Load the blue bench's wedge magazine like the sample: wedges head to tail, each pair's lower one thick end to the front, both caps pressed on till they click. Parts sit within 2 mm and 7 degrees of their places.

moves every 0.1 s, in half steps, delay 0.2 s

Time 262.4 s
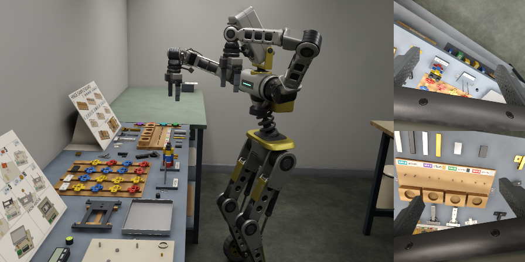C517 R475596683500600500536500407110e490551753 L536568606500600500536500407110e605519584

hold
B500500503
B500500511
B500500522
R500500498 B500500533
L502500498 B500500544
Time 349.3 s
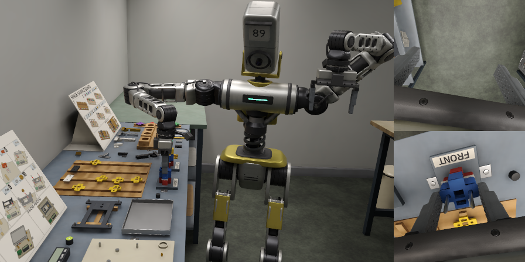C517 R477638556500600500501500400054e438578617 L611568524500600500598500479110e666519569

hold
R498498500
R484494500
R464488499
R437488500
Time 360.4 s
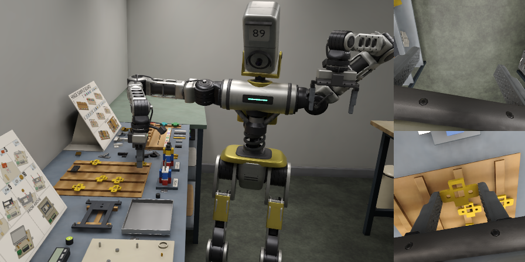C517 R454632558499600499504499400054e439572629 L611568524500600500598500479110e666519569

R581478495
R575500494500502498500
R557514495
R535520497
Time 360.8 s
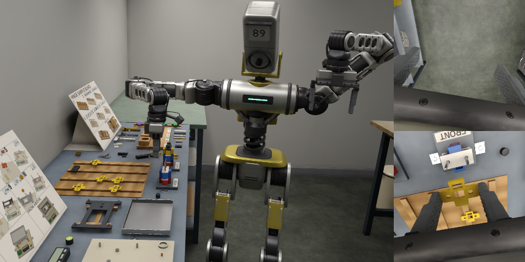C517 R470623557499600499502499400054e438574623 L611568524500600500598500479110e666519569

R516514498
hold
hold
hold
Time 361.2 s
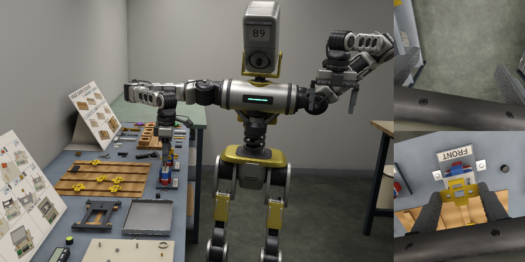C517 R477626556500600499501499400054e438576617 L610568524500600500598500479110e666519569

R500506500
R500512500
R500516500
R498518500
R500526500
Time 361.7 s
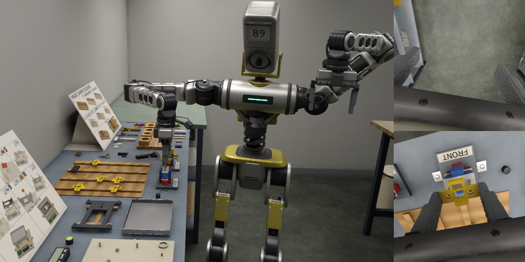C517 R477628556500600499501499400054e438576617 L611568524500600500598500479110e666519569

R500534500
R500532500
R500524500
R500514500
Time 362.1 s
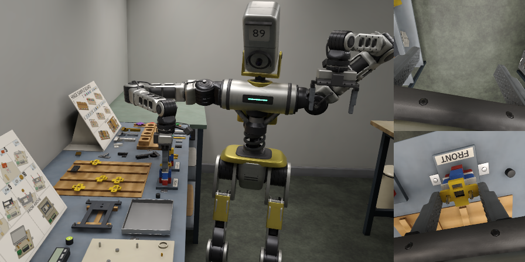C517 R477634556500600499501499400054e438577617 L611568524500600500598500479110e666519569

hold
hold
hold
R500498500502500500510
hold
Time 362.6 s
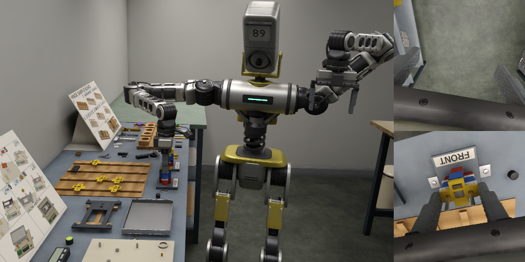C517 R477636556500600499501499400054e438578617 L611568524500600500598500479110e666519569

R500500500500500500500
hold
R490496499
R470490498
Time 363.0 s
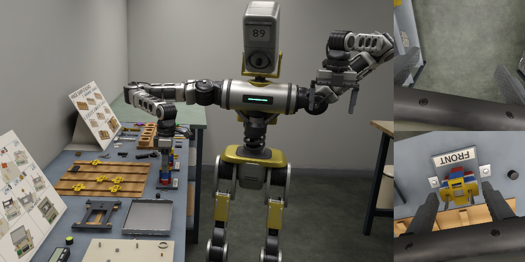C517 R477636556500600500501500400064e438578617 L611568524500600500598500479110e666519569

R444488493
R417492487
R400498481
R394504476
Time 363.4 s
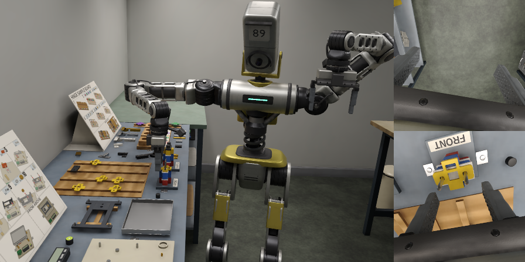C517 R468634555500600500501500400064e438576620 L611568524500600500598500479110e666519569

R393510474
R393514472
R395514470
R395514470e496508471
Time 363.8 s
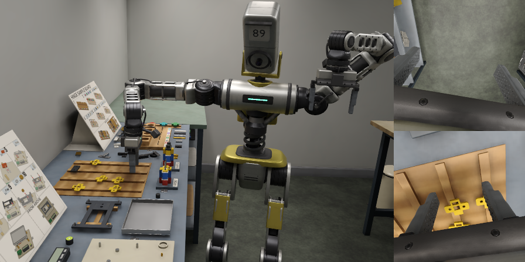C517 R445636550501600500501500400064e438575622 L611568524500600500598500479110e666519569

R395516470e499510460
R393516468e501514450
R397520468
R401518469
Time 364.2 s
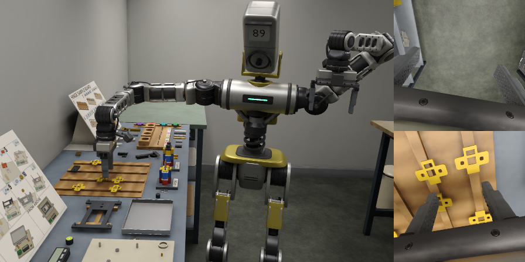C517 R423639544501600500501500400064e438577616 L611568524500600500598500479110e666519569

R419516473
R442514480
R465510487
hold
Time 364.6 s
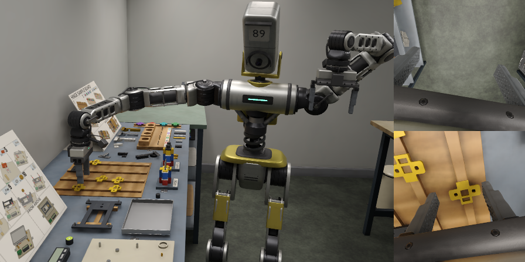C517 R403643539501600500501500400064e439581602 L610568524500600500598500479110e666519569

hold
hold
hold
R500516500
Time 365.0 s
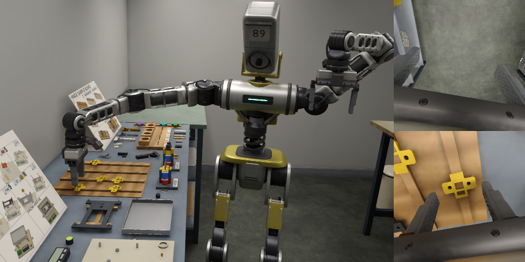C517 R400643538500600500501500400064e440582598 L611568524500600500598500479110e666519569

R500532500500498500500
R500534500
R500528500
R500516500
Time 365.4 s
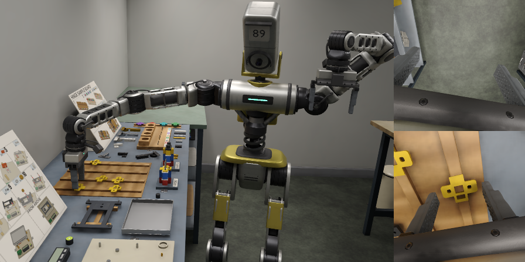C517 R400648538500600500502500400064e440583597 L611568524500600500598500479110e666519569

hold
hold
R500500500500500500460
R500500500500500500460
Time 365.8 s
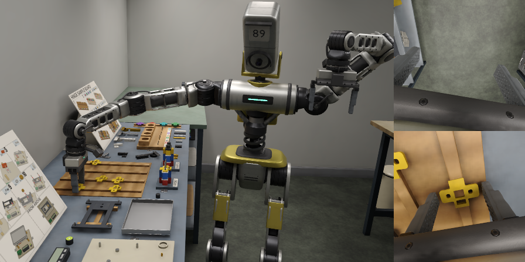C517 R400651538500600500502500400064e441585597 L611568524500600500598500479110e666519569

R500500500500500500490
R500500500500500500490
R502496500500500500490
R504480501
R510458501
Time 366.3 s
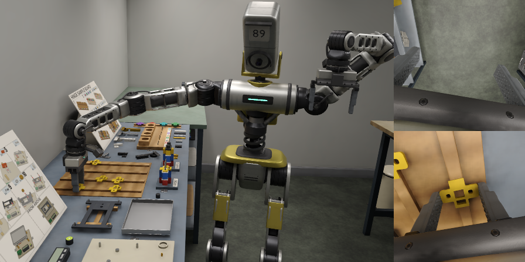C517 R400651538500600500502500400054e441585597 L611568524500600500598500479110e666519569

R529438508
R552426515
R574430520
R586440521
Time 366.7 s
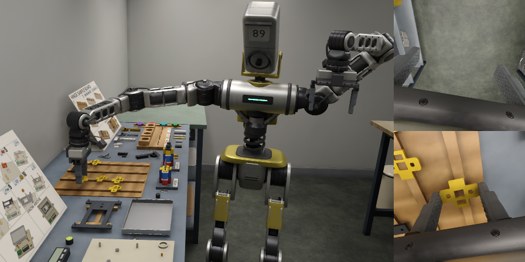C517 R405641539500600500502500400054e439582601 L610568523500600500598500479110e666519569

R596452523
R600460525
R604470526
R605476526
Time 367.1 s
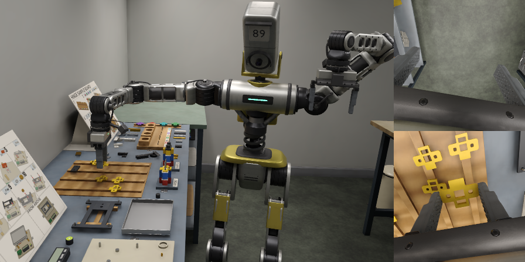C517 R424628543499600500502500400054e438577613 L611568524500600500598500479110e666519569

R607482526
R607488526500502498500
R607494526
R607498526
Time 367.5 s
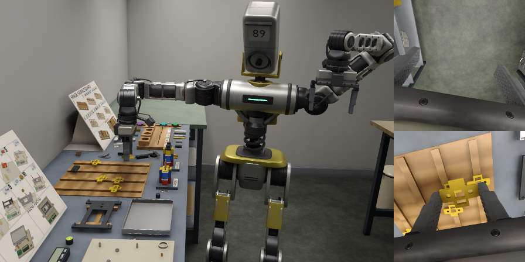C517 R446623549499600500502500400054e438575620 L611568524500600500598500479110e666519569

R604506526
R596514523
R572518518
R545516510
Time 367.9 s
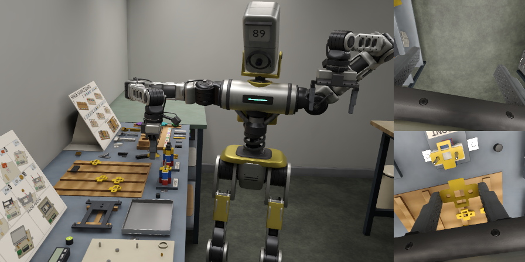C517 R468624554499600499501499400054e438575620 L611568524500600500598500479110e666519569

R522510505
hold
hold
hold
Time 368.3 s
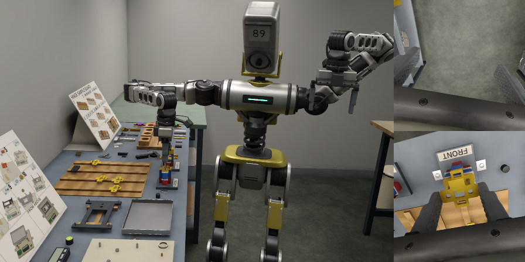C517 R477626556500600500501500400054e438576617 L611568524500600500598500479110e666519569

R500508500
R500514500
R500516500
R500514500
R500522500
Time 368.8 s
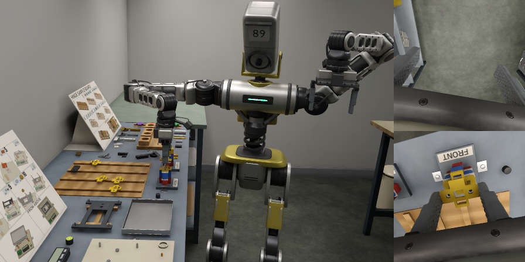C517 R477628556500600500501500400054e438576617 L611568524500600500598500479110e666519569

R500530500
R500528500
R500522500
R500512500
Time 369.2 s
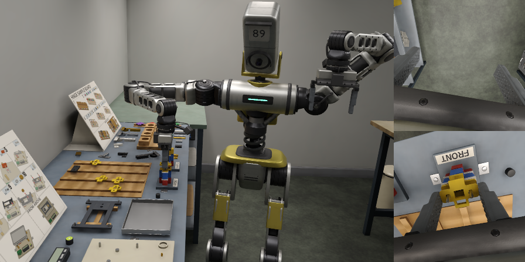C517 R477633556500600500501500400054e438577617 L611568524500600500598500479110e666519569

hold
hold
R500500500500500500510
hold
hold
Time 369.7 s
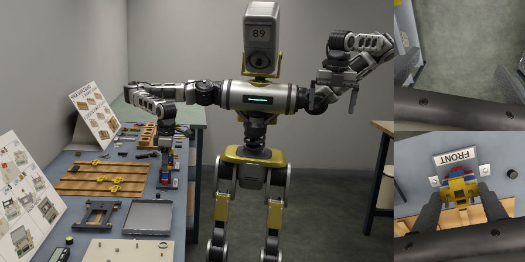C517 R477635556500600500501500400054e438578617 L611568524500600500598500479110e666519569

hold
R492496501
R478490501
R454488500
R430492497
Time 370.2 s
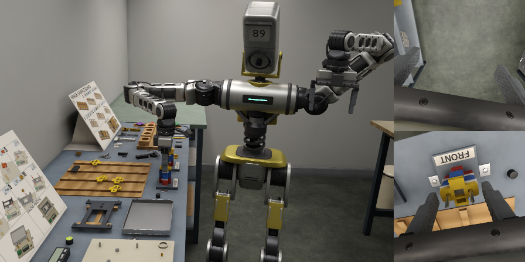C517 R476635556500600500502500400064e438577618 L611568524500600500598500479110e666519569

R416502497
R407512498
R405520500500498502500
R405526500
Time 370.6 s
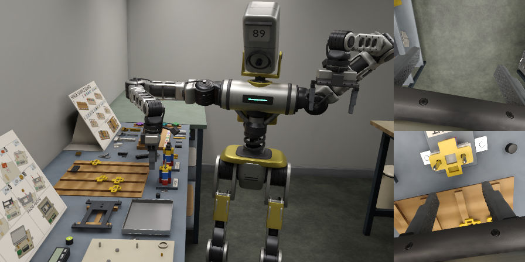C517 R463634556500600500501500400064e438574624 L611568524500600500598500479110e666519569

R411528500
R417530501500498500500
R434526499
R454520500
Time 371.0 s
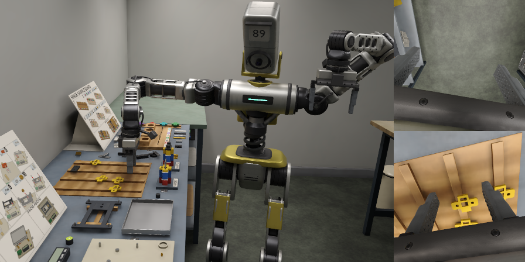C517 R443639556500600500502500400064e439573628 L611568524500600500598500479110e666519569

R474512499
hold
hold
hold
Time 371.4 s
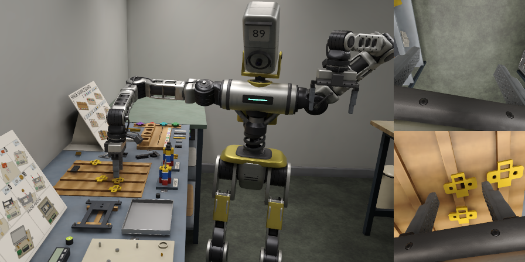C517 R432643556500600500503500400064e439574627 L610568524500600500598500479110e666519569

hold
R500516500
R500532500
R500536500
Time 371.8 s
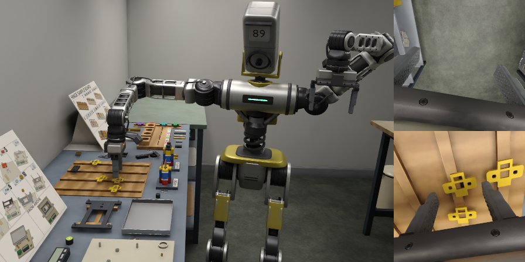C517 R432644556500600500503500400064e439574627 L611568524500600500598500479110e666519569

R500528500
R500514500
R500504500
hold
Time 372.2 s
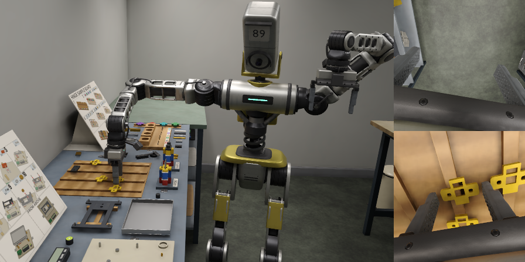C517 R432650556500600500503500400064e438575625 L610568524500600500598500479110e666519569

R500500500500500500460
R500500500500500500460
R500500500500500500460
R500500500500500500490
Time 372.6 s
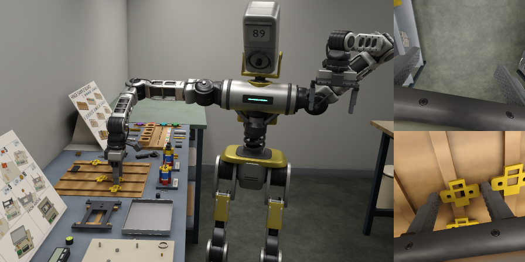C517 R432651556500600500503500400054e438575625 L611568524500600500598500479110e666519569

R500490500500500500490
R502472500500500500490
R510448499
R522428499
R540420501
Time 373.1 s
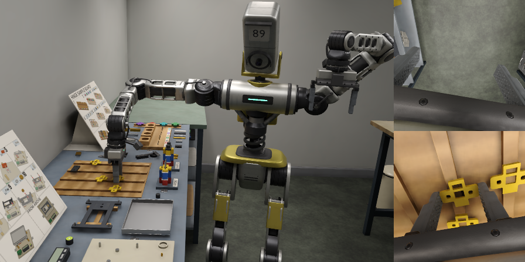C517 R432648556500600500503500400054e438574626 L610568524500600500598500479110e666519569

R558422502
R572432502502502500500
R585448501
R595464500
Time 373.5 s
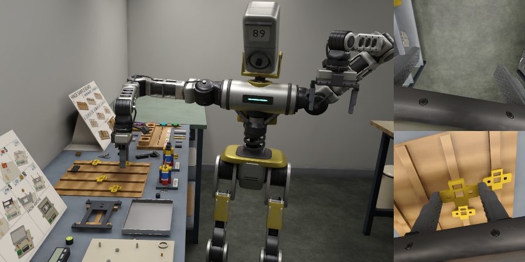C517 R440632556500600499503499400054e439572629 L611568524500600500598500479110e666519569

R599478501
R599492501
R593506500500502498500
R577514500
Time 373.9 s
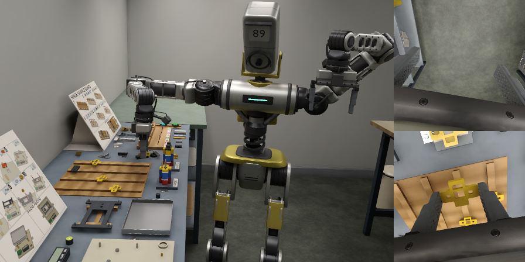C517 R459623556499600500502500400054e438573625 L611568524500600500598500479110e666519569

R552518501
R528516502
hold
R502502500
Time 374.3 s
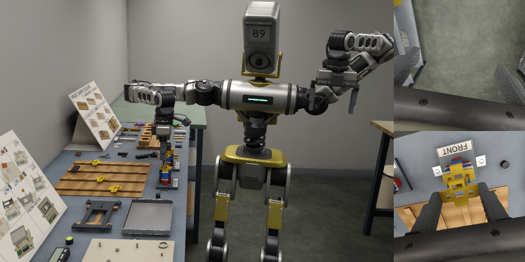C517 R476625556500600500501500400054e438577617 L611568524500600500598500479110e666519569

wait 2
R498500498
R496502497
R498506498
R500512500
